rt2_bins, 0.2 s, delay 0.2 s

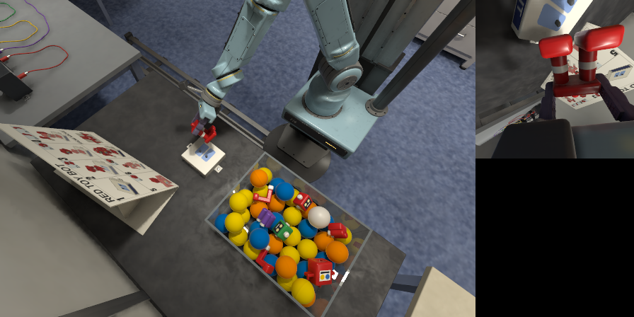R 510 -268 120, 72 -16 -68, 56 71 42, 55. Base. Camera 747 112 763, -32 -26 -91, -64 77 1

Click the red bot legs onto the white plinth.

0 140 139 136 80 99 167 94 128 128 128
